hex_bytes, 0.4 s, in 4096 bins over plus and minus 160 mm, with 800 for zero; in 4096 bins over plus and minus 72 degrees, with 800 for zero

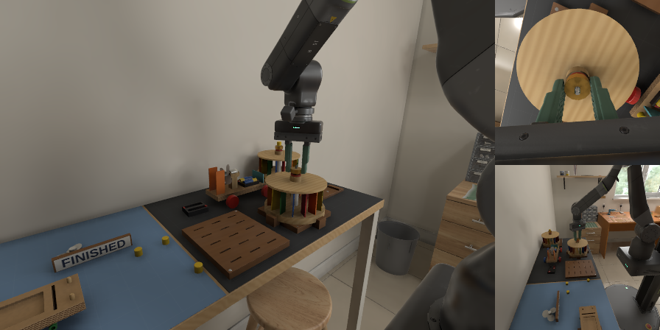R 126 184 613, 0 100 0, -92 0 39, 29. Base. Camera 1117, 0 28 96, 100 0 0

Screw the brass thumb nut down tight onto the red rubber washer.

8008008007FF801D4AFFF800800800
